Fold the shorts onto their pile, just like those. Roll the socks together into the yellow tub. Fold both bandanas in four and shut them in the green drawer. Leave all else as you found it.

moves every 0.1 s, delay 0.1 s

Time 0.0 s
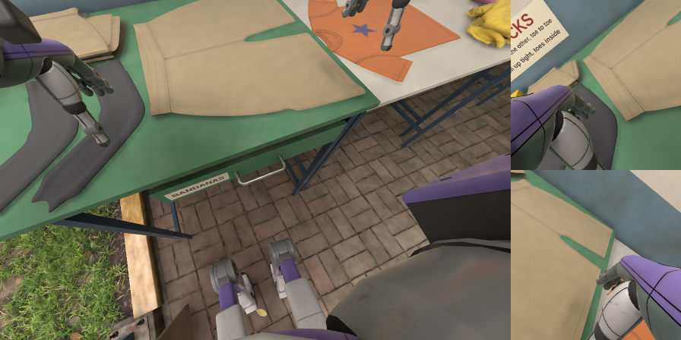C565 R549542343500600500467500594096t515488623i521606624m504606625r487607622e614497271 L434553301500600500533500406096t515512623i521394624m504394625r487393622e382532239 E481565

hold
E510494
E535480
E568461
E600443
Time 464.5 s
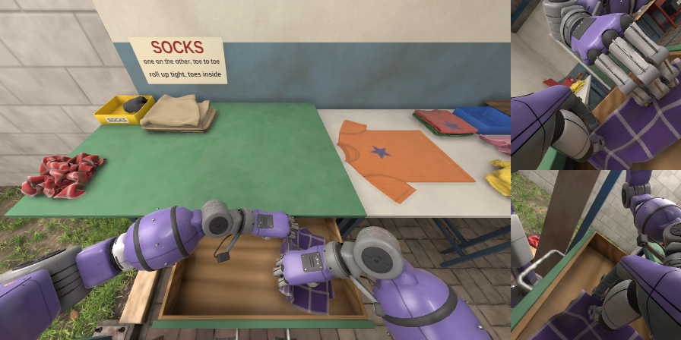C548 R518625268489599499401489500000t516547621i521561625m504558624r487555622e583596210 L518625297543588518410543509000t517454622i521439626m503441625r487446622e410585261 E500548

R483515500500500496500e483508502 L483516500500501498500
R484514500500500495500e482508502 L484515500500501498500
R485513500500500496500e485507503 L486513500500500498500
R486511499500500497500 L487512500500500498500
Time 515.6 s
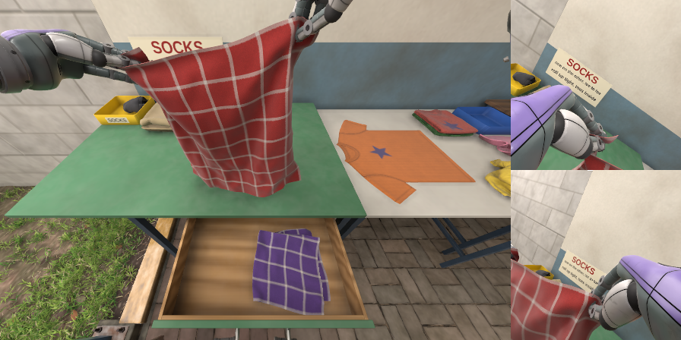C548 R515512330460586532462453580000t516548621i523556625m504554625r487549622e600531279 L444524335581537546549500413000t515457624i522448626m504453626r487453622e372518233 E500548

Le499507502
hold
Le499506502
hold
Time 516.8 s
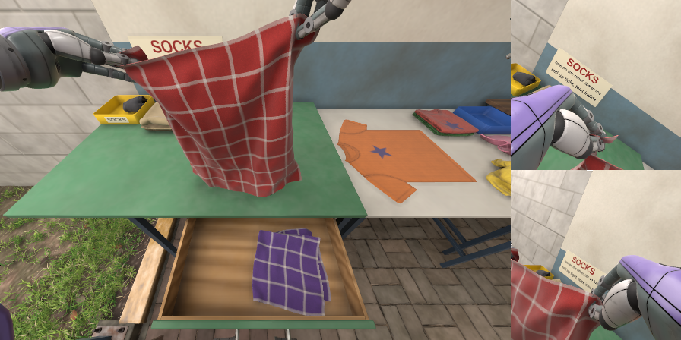C548 R515512330460586532462453580000t516548621i523556625m504554625r487549622e600530279 L444523335581537546549500413000t515457624i522448626m504453626r487453622e372523234 E500548

Le499502500
Le499501500
Le499501500
Le499501500
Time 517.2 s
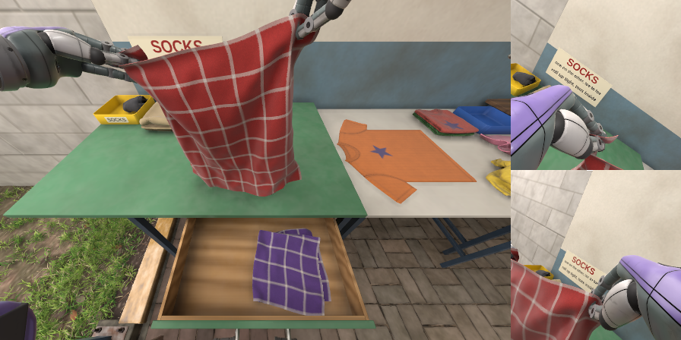C548 R515512330460586532462453580000t516548621i523556625m504554625r487549622e600530279 L444523335581537546549500413000t515457624i522448626m504453626r487453622e372524234 E500548

Le499501500
Le499501500
hold
hold
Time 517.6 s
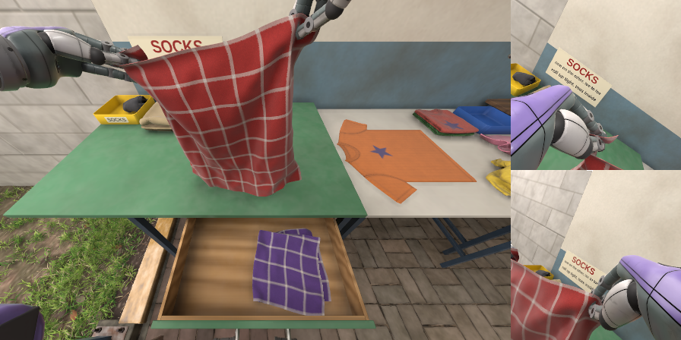C548 R515512330460586532462453580000t516548621i523556625m504554625r487549622e600530279 L444523335581537546549500413000t515457624i522448626m504453626r487453622e372524234 E500548

hold
R499496498501499498500 L502506493500505500500
R498492495501498497500 L504512485500509499500
R497489494501498497500 L505513482501511499500
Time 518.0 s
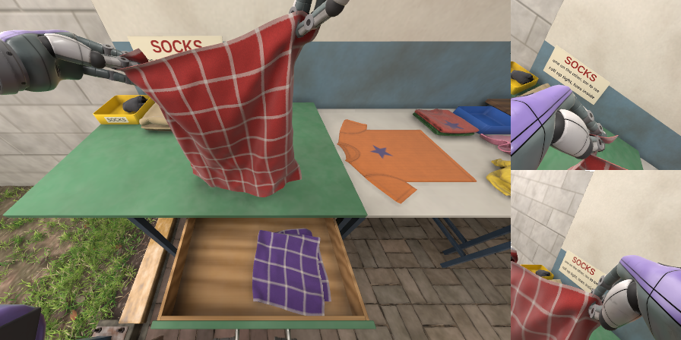C548 R515510329461586532461453579000t516548621i523556625m504554625r487549622e600529279 L445525332583537542545500411000t515457624i522448626m504453626r487453622e371525233 E500548

R498489494502498497500 L505513482501512499500
R498490494502498497500 L505513483500512499500
R498490494502498497500 L505514482500511499500
R497490494502497496500 L505514482500511499500
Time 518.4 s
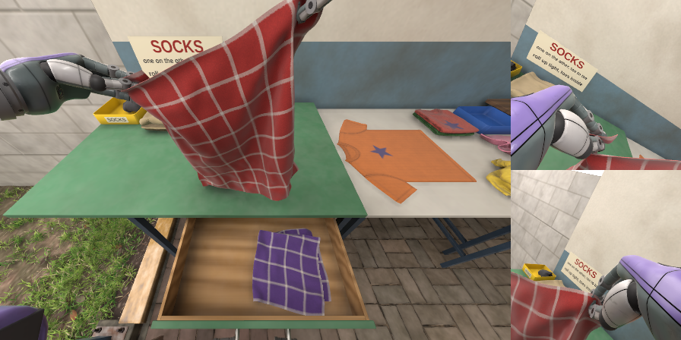C548 R514506327464587533456453576000t516548621i523556625m504554625r487549622e598525281 L447530324589536528530500405000t515457624i522448626m504453626r487453622e371529227 E500548

R498490494 L505513484500511498500
R499494497501499498500 L503507491501507499500
L501503496
L500501499500501500500
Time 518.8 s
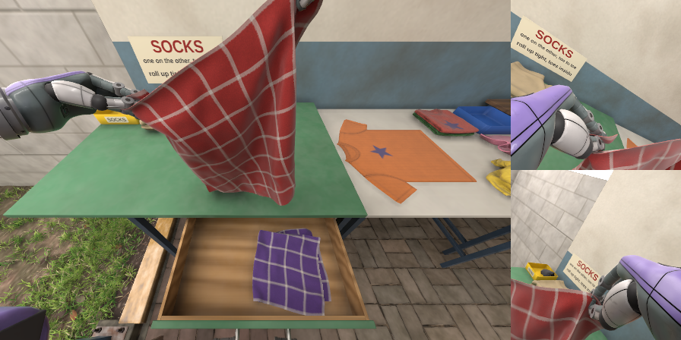C548 R513503325467588534452453574000t516548621i523556625m504554625r487549622e597522282 L449534319592534518518500402000t515457624i522448626m504453626r487453622e371532223 E500548

hold
hold
hold
Le501504500
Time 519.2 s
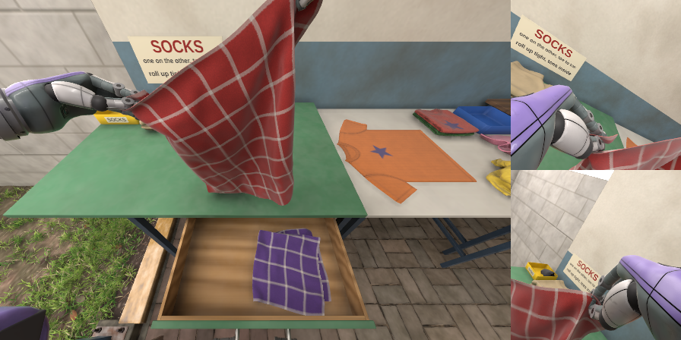C548 R513503325467588534452453574000t516548621i523556625m504554625r487549622e597522282 L449534318592534517518500402000t515457624i522448626m504453626r487453622e371532223 E500548

hold
Le501509500
Le501512501
Le501512501
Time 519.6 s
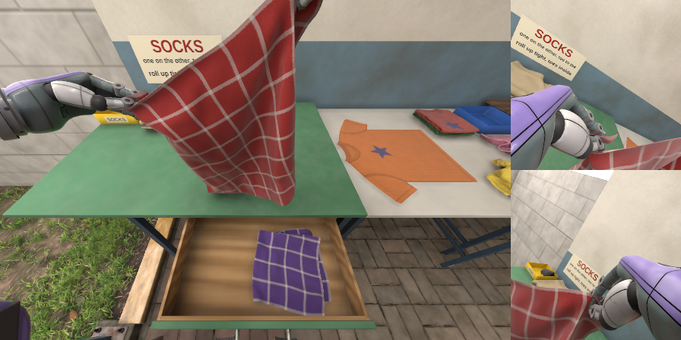C548 R513503325467588534452453574000t516548621i523556625m504554625r487549622e597522282 L449534318592534517518500402000t515457624i522448626m504453626r487453622e371533223 E500548

Le501512501
Le502514503
Le502516503
Le503517504
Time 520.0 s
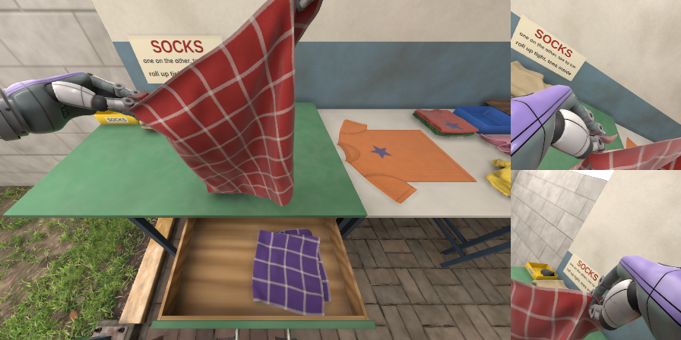C548 R513503325467588534452453574000t516548621i523556625m504554625r487549622e597522282 L449534318592534517518500402000t515457624i522448626m504453626r487453622e372539224 E500548

Le504522504
Le506525506
Le508530508
Le511532511
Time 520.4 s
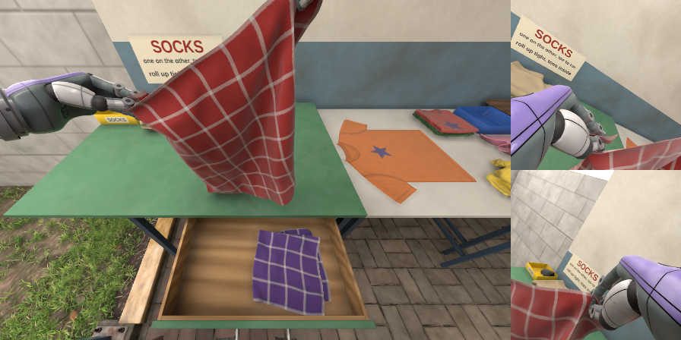C548 R513503325467588534452453574000t516548621i523556625m504554625r487549622e597522282 L449535318592534517518500402000t515457624i522448626m504452626r487453622e373548226 E500548

Le513535513
Le516536515
Le513526512
hold
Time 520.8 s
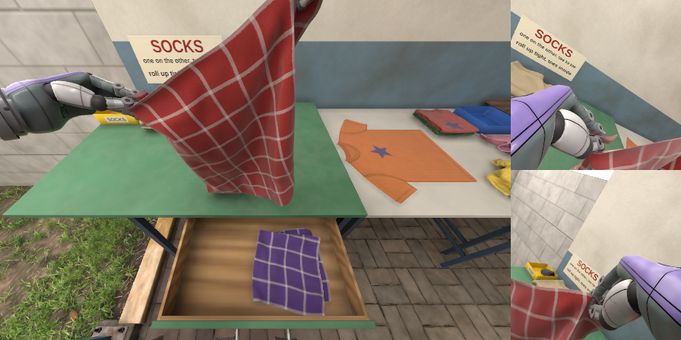C548 R513503325467588534452453574000t516548621i523556625m504554625r487549622e597522282 L449534318592534517518500402000t515457624i522448626m504453626r487453622e379562231 E500548

hold
hold
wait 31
R499495504 L506509503500498500500
R497491507 L512519506500496500500
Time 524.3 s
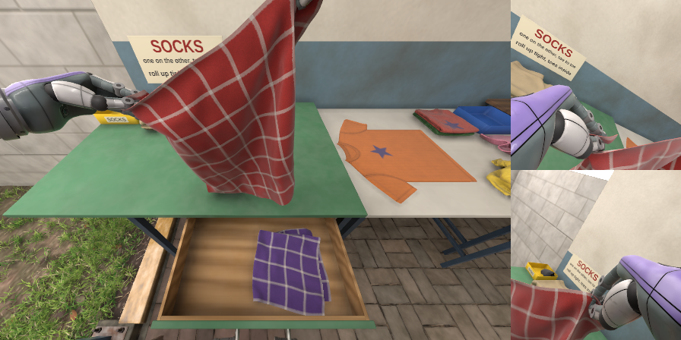C548 R513503325467588534452453574000t516548621i523556625m504554625r487549622e597522282 L449534318592534517518500402000t515457624i522448626m504453626r487453622e380564233 E500548

R496491508 L515522506500495500500
R496490508 L516522506500495500500
R497491507 L516521505500495500500
R498492506 L516520505500495500500
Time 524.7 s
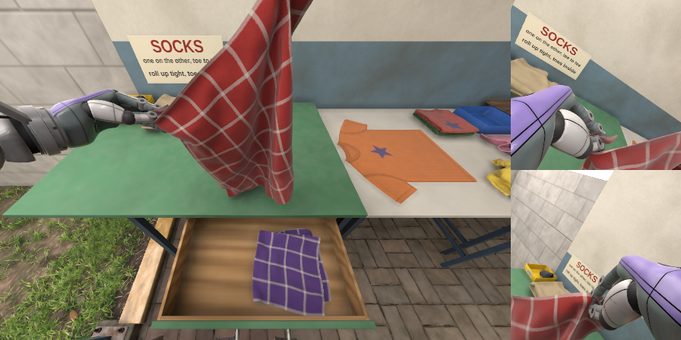C548 R511499328467588534452453574000t516548621i523556625m504554625r487549622e594520284 L455543321591534523525500403000t515457624i522448626m504453626r487453622e382568233 E500548

R499493505 L517519505500495500500
R499495504 L517519506500494500500
L519518505500494500500
R501498501500500501500 L521518505500495500500
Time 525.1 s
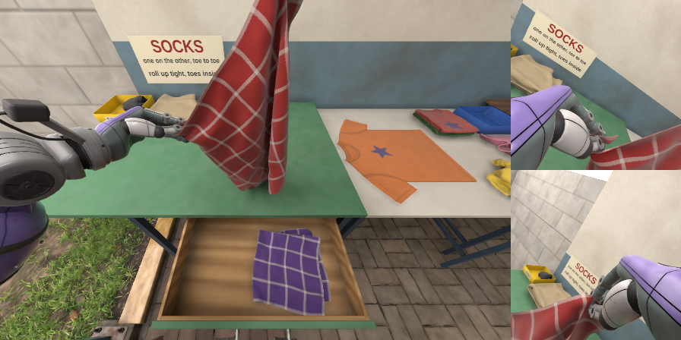C548 R510497330467588534452453574000t516548621i523556625m504554625r487549622e591518286 L463551324589534531533500406000t515457624i522448626m504453626r487453622e389577236 E500548

R501498500 L523518505500495500500
L524518505500494500500
L523517505500494500500
L521516505500494500500
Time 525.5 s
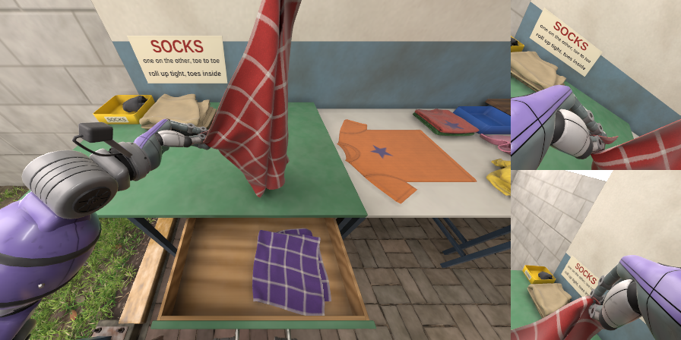C548 R510497330467588534452453574000t516548621i523556625m504554625r487549622e591518286 L472558326586534538540500409000t515457624i522448626m504453626r487453622e401588240 E500548

L516514503500494500500
L511511501500494500500t505464479
L505509500t504474486i497519491m501506494r500497500
L501507500t501488495i498510496m501501497r500496500
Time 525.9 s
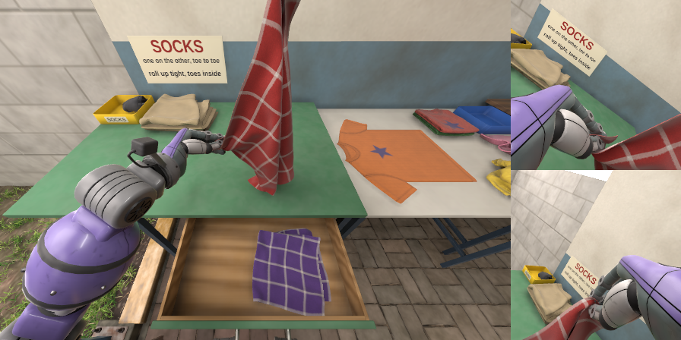C548 R510497330467588534452453574000t516548621i523556625m504554625r487549622e591518286 L479563328582534545548500412000t515457624i522448626m504453626r487453622e413595241 E500548

L499506500t500506500i499496499m500490500r500489501
L499506500t500503501i499502499m500496500r500496500
L500505499t499509501i498497498m500492499r500493499
L500503499i499498498m500496499r500498499
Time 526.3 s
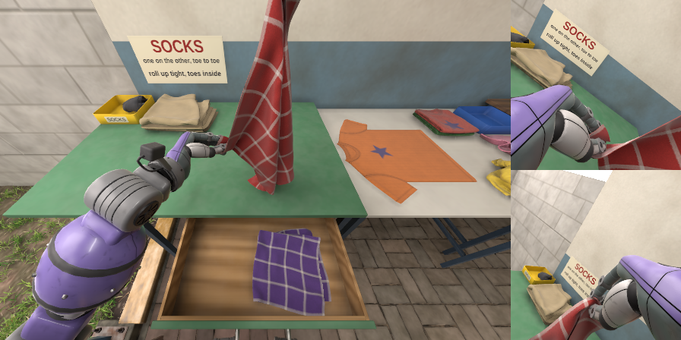C548 R510496330467588534452453574000t516548621i523556625m504554625r487549622e591518286 L480565328582534546549499413000t516460624i521445626m504446626r487445622e414596239 E500548

L500503499t499510500i500491499m500491499r500492500
L499503499t500511500i500488501m500489500r500490500
L497503499t500514500i500485501m500486501r501489500
L493504498500501500500t500514500i500485501m500486501r500486500
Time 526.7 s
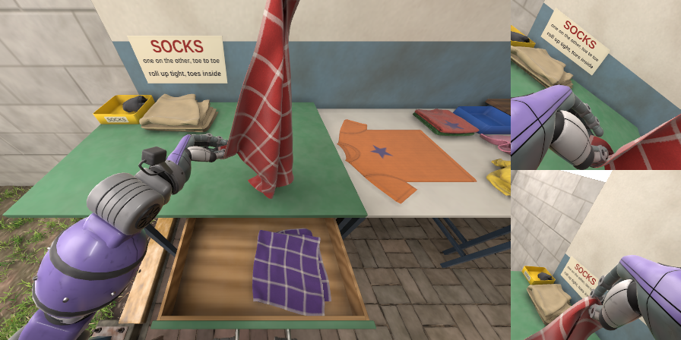C548 R510496330466588534452453574000t516548621i523556625m504554625r487549622e591518285 L479567328582534546549500413019t515471625i521437625m504436625r487437622e414597238 E500548

L487505497500502500500m500491500r500488500
L481505497501502500500t500505500
L475505496500502500500
L471506494500502500500
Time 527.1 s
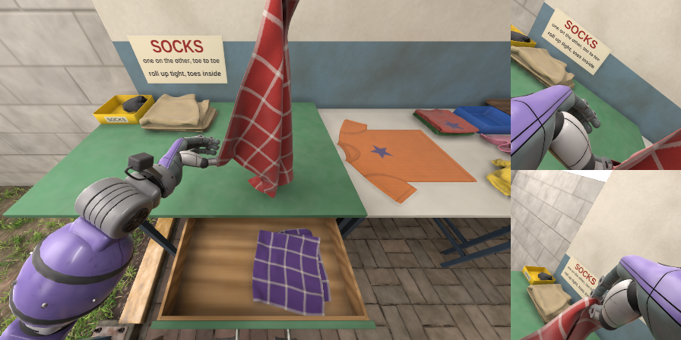C548 R510496330466588534452453574000t516548621i523556625m504554625r487549622e591518286 L474569326583534544547500412047t515484625i521422626m504423625r487422622e407594233 E500548

L467506494500502500500
L463507494500502500500
L460507493500502500500
L461507493e468459474
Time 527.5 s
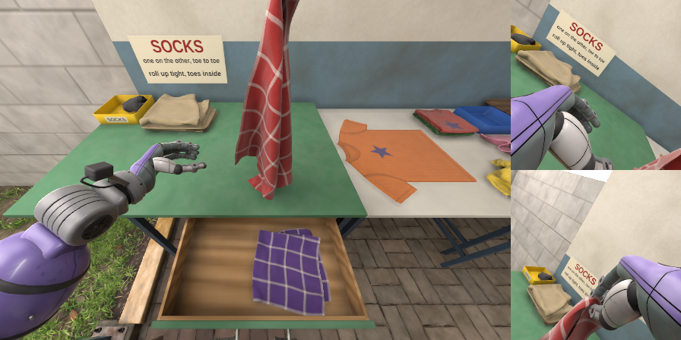C548 R510496330466588534452453574000t516548621i523556625m504554625r487549622e591518286 L460571324584534542544500410047t515484625i521422626m504422625r487422621e394583222 E500548

L477504496500501500500e481472486
L493501499
hold
hold
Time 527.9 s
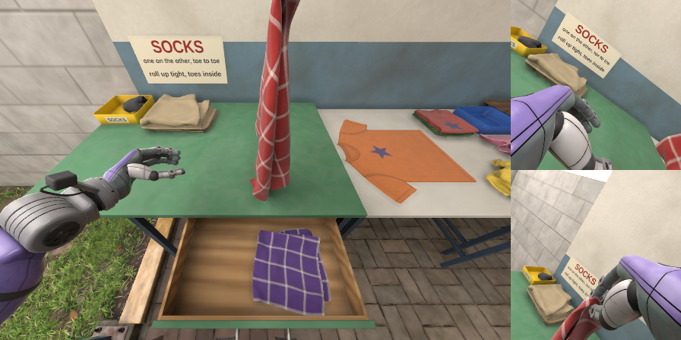C548 R510497330466588534452453574000t516548621i523556625m504554625r487549622e592518286 L449573322585534540543500410047t515484625i521422626m504422625r487422621e385572215 E500548

hold
hold
L500500500
hold
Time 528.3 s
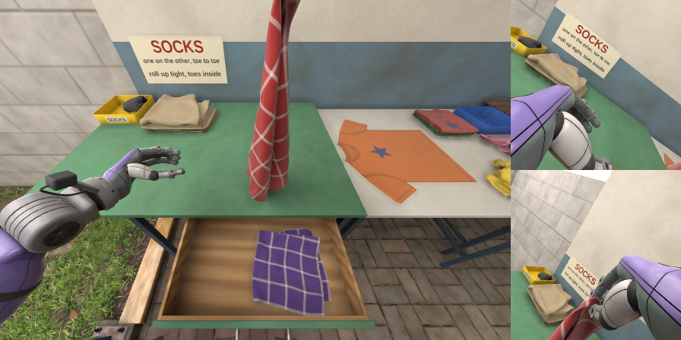C548 R510497330466588534452453574000t516548621i523556625m504554625r487549622e592518286 L449573322585534540543500410047t515484625i521422626m504422625r487422621e385572215 E500548

hold
hold
hold
hold
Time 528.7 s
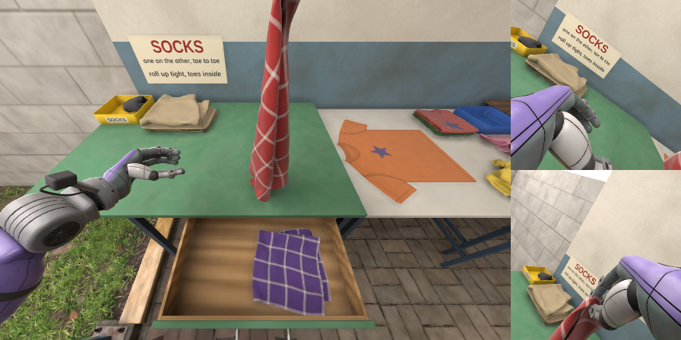C548 R510497330466588534452453574000t516548621i523556625m504554625r487549622e592518286 L449573322585534540543500410047t515484625i521422626m504422625r487422621e385572215 E500548

hold
hold
hold
hold
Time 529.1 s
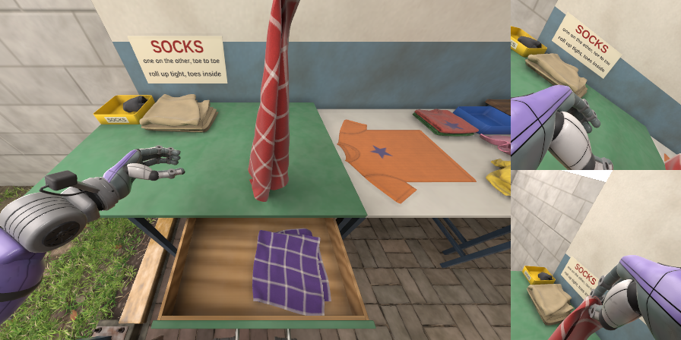C548 R510497330466588534452453574000t516548621i523556625m504554625r487549622e591518286 L449573322585534540543500410047t515484625i521422626m504422625r487422621e385572215 E500548

hold
hold
hold
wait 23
R499500499500494500500
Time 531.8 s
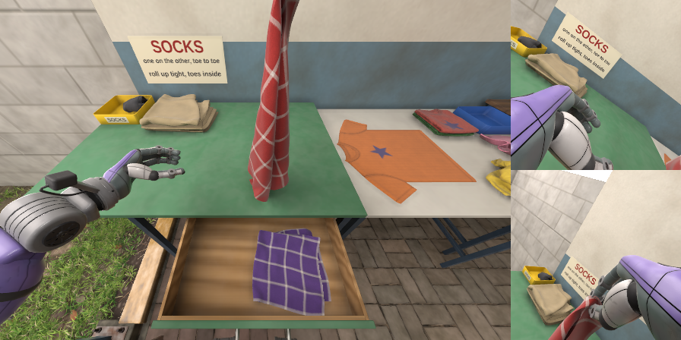C548 R510497330466588534452453574000t516549621i523556625m504554625r487549622e591518286 L449573322585534540543500410047t515484625i521422626m504422625r487422621e385572215 E500548

R498500498500488500500
R497499498500486500500
R496499498500486500500
R496499498500486500500
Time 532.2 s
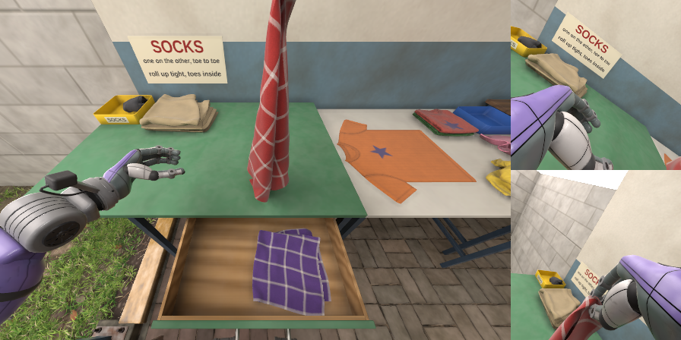C548 R509497329462588529442453567000t516548621i523555625m504554625r487549622e591520286 L449573322585534540543500410047t515484625i521422626m504422625r487422621e385572215 E500548

R497499498500486500500
R497500498500486500500
R497500498500485500500
R496500498500485500500
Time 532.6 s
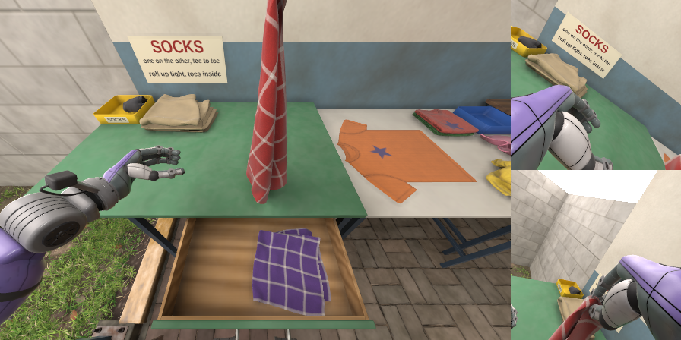C548 R508496328457588521429453553000t515548621i523555625m504554625r487549622e589523288 L449573322585534540543500410047t515484625i521422626m504422625r487422621e385572215 E500548

R496500498499486500500
R496500498499486500500
R497499498500486500500
R496499498500486500500
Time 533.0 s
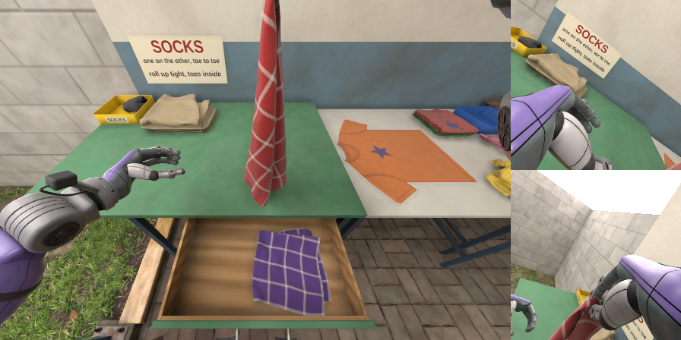C548 R506496327454588510420453537000t515548621i523555625m504554625r487549622e585524290 L449573322585534540543500410047t515484625i521422626m504422625r487422621e385572215 E500548

R496499498500486500500
R496499498500486500500
R496499497500486500500
R496500498500486500500
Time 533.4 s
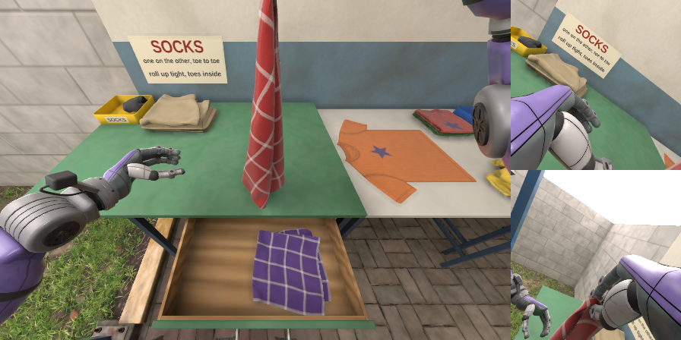C548 R504496326452588500414453519000t515548621i523555625m504554625r487549622e579524293 L449573322585534540543500410047t515484625i521422626m504422625r487422621e385572215 E500548

R496500498500486500500
R496500498500486500500
R496499498500486499500
R495499498500486499500
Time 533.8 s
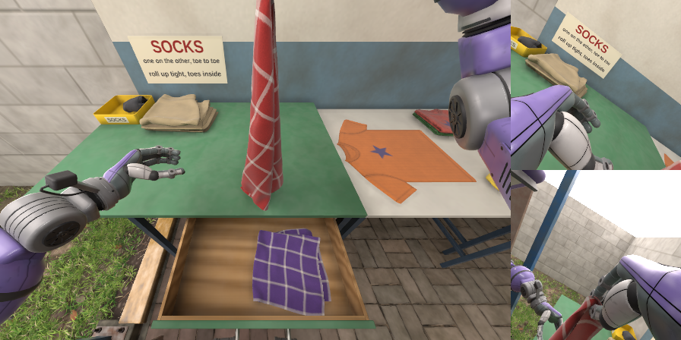C548 R502496324453588490412453500000t515548621i523554625m504554625r487549622e573523296 L449573322585534540543500410047t515484625i521422626m504422625r487422621e385572215 E500548

R495499498500486500500
R496500498500486500500i497485494
R496500498500487500500
R497500498500492500500
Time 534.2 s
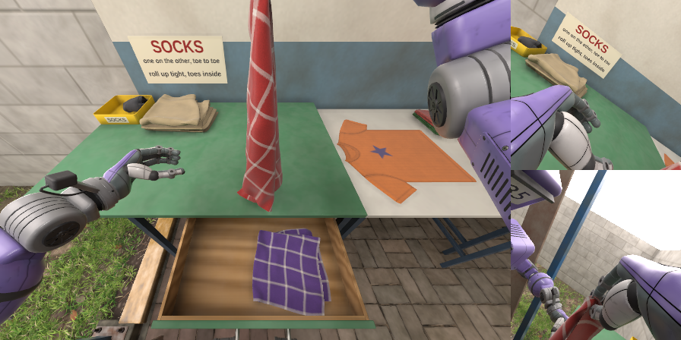C548 R501495323457588480414453481000t515548621i522554625m504554625r487549622e564520298 L449573322585534540543500410047t515484625i521422626m504422625r487422621e385572215 E500548

R499500499t504518491
Ri499484493
hold
hold
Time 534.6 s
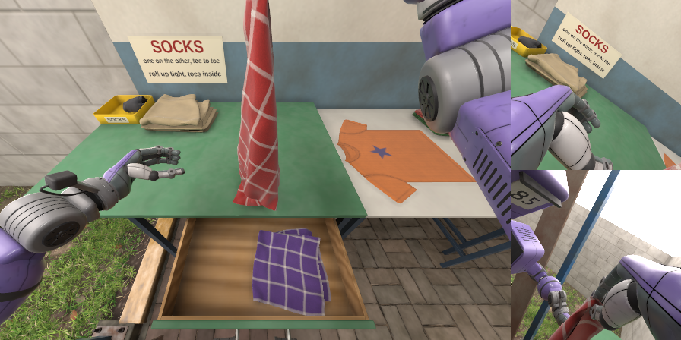C548 R500495322458588477415453475000t514548621i521555625m504554625r487549622e562518299 L449573322585534540543500410047t515484625i521422626m504422625r487422621e385572215 E500548

Rm501492496
hold
hold
hold
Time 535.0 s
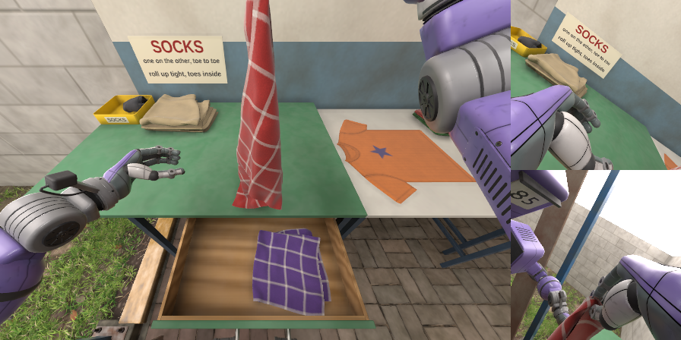C548 R500495322458588477415453475000t515548621i522555625m504554625r487549622e562518299 L449573322585534540543500410047t515484625i521422626m504422625r487422621e385572215 E500548

hold
hold
hold
hold
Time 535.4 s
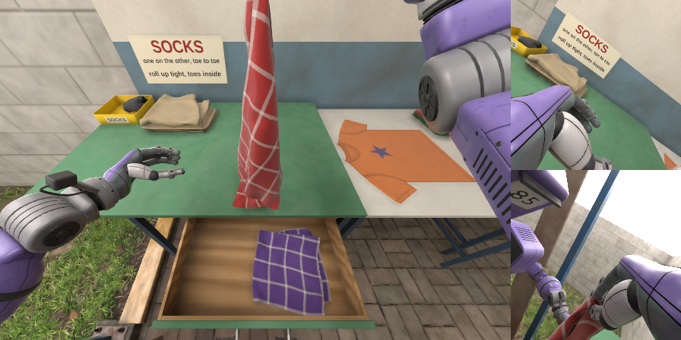C548 R500495322458588477415453475000t515548621i522555625m504554625r487549622e562518299 L449573322585534540543500410047t515484625i521422626m504422625r487422621e385572215 E500548

hold
hold
hold
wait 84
L502499508500507499500i500501500
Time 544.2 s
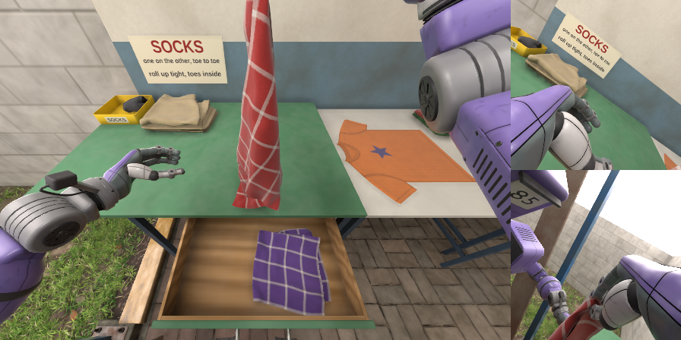C548 R500495322458588477415453475000t515548621i522555625m504554625r487549622e562518299 L449573322585534540543500410047t515484625i521422626m504422625r487422621e385572215 E500548

L502498515500512499500
L499498512500508500500e485474519
Lt500499500e502504503
Le510520496
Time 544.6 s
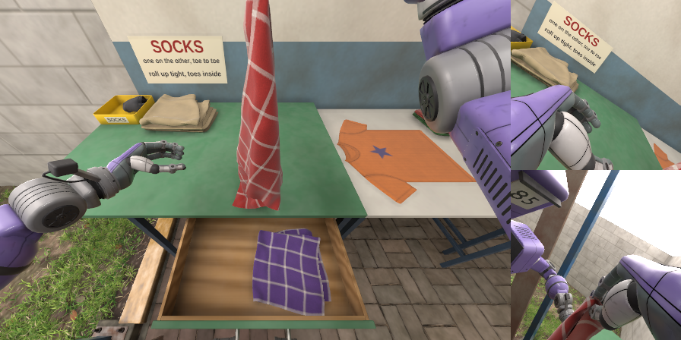C548 R500496322458588477415453475000t515548621i522555625m504554625r487549622e562518299 L450573326589533531532500405047t515485625i521423626m504422625r487422621e378562223 E500548

Lr500501500e512522497
Re503497499 L502500506500506499500e499499510
L504499514500512499500m500501500e490481525
L502498518500513499500e495487529
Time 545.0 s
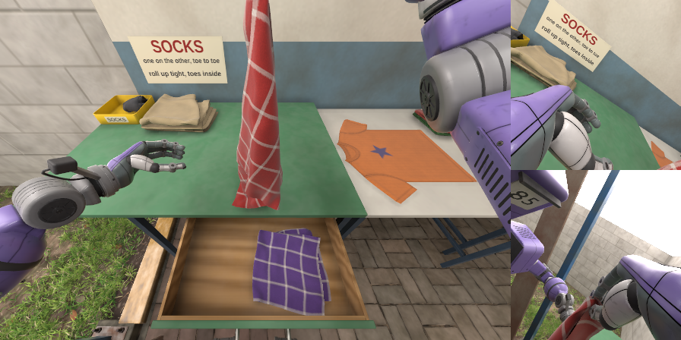C548 R500495322458588477415453475000t515548621i522555625m504554625r487549622e562518299 L451572326591532527528499404046t515484625i521423626m504422625r487422622e381567224 E500548

L502497518500514499500e507508527
L505497516500515498500e516521528
L507497514500515498500t500499500i500501500r500501500e518520529
L508497513501516499500
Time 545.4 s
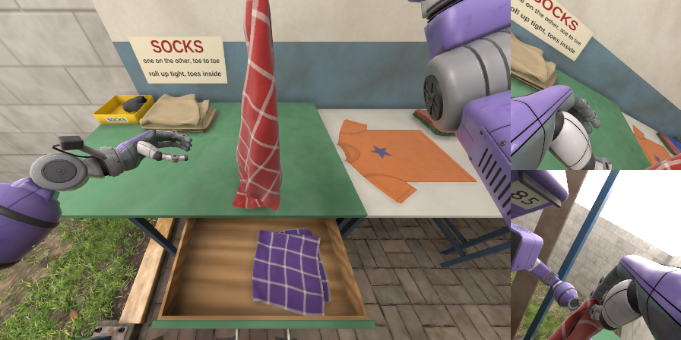C548 R500495322458588477415453475000t515548621i522555625m504554625r487549622e563518299 L453571333595530507507499400046t515484625i521423626m504423625r487422622e383568236 E500548

L508497512501516499500
L508498510500515499500
L508498509500515499500
L509498507500515499500
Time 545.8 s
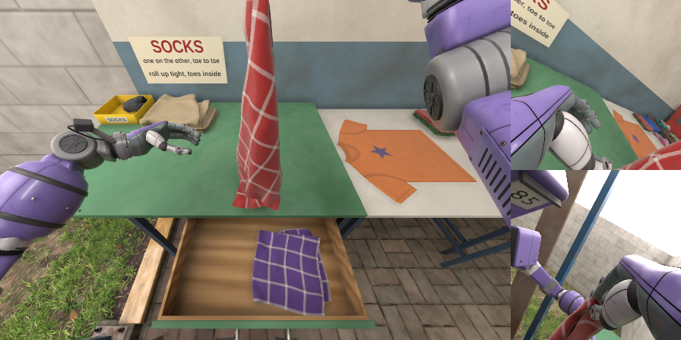C548 R500495322458588477415453475000t515548621i522555625m504554625r487549622e563518299 L456570337595528484483500401045t515483625i521424626m504423625r487423622e391574250 E500548

L510497507499515499500t500499500m500501500
L511497506499514499500
L512498506499515499500
L513499506499515499500
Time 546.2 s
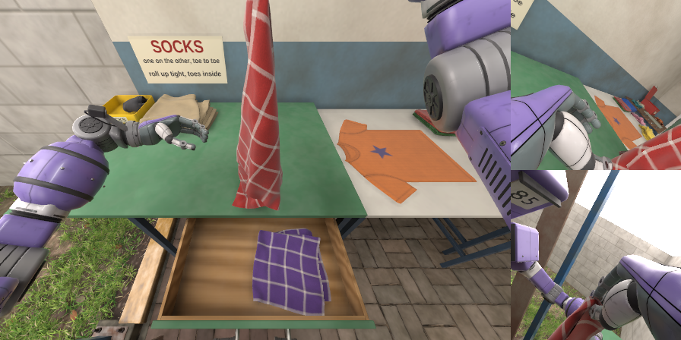C548 R500495322458588477415453475000t515548621i522555625m504554625r487549622e563518299 L460569339589526463461500408044t515482625i521424626m504424625r487423622e399573263 E500548

L515498505499515499500i500501500r500501500
L516497504499515499500
L517497504500515499500
L517498504500515499500
